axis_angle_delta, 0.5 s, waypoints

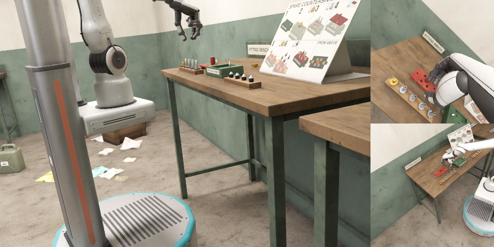R 544 130 1039, 3 -1 -100, 100 -9 4, 28, tips 22 41 177, 34 91 178, 9 91 178, -14 57 94, -31 56 85. Base. Camera -375 -1227 1058, 50 82 -28, 83 -55 -11

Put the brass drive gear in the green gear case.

position: 1.9 10.6 -9.0; rotation: 0.03 -0.46 -0.89 3.2; thumb: -0.1 0.1 0.0; index: 0.0 0.0 0.0; middle: 0.0 0.1 0.0; ring: 0.0 0.0 0.1; little: 0.0 0.0 0.0
base: 0.0 0.0 0.0
